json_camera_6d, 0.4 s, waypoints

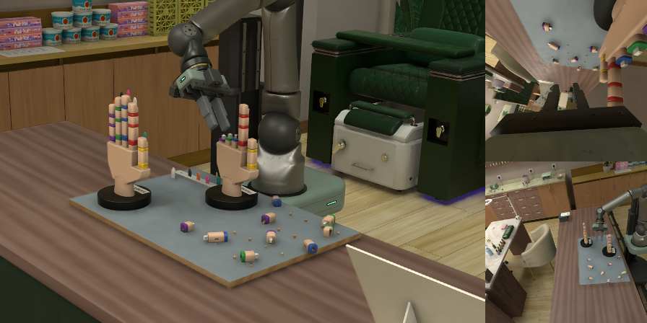R -52 -80 1715, 34 85 -39, 69 5 73, 26. Base. Camera 670, 3 -95 -30
{"arm": {"position": [-0.052, -0.080, 1.715], "rotation": [-0.640, 0.519, 0.567, 0.687, 0.055, 0.725], "gripper": 0.026}, "base": [0.000, 0.000, 0.000]}

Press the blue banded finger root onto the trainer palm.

{"arm": {"position": [-0.060, -0.004, 1.663], "rotation": [-0.882, 0.352, 0.314, 0.325, -0.030, 0.945], "gripper": 0.026}, "base": [0.000, 0.000, 0.000]}
